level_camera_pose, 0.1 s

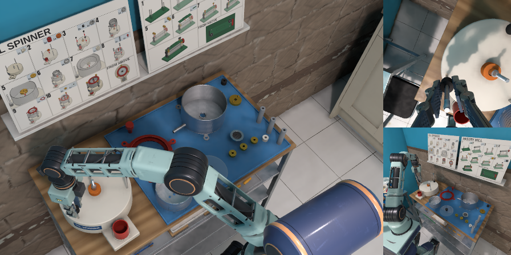R -283 1284 578, 1 100 0, 24 0 97, 23. Base. Camera 1445, 5 82 57, 100 -6 0
R429821395501600500524500597023 B500500500

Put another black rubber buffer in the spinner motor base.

R429828395501600500524500597018
